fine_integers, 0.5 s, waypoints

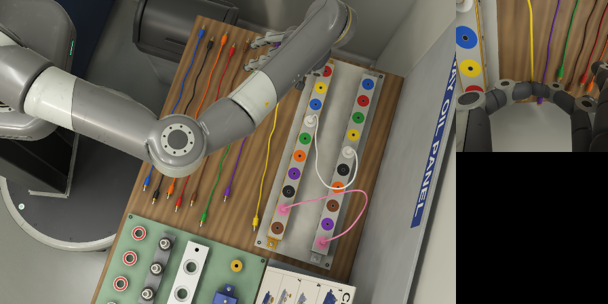R 639 171 72, -20 2 -98, -97 16 20, 0, tips 0 -11 158, 30 95 177, 0 6 163, -30 95 177. Base. Camera 543 -364 1408, -2 23 -97, 99 10 0
63930,17090,7234,19379,-22772,-2217,0,0,-1148,15807,3034,9456,17663,0,584,16251,-3035,9479,17655,0,0,0

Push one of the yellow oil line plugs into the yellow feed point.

62638,19079,1089,18840,-23574,-3514,0,0,-258,15303,3034,9437,17661,0,-1016,15151,-3034,9426,17673,2,0,-3
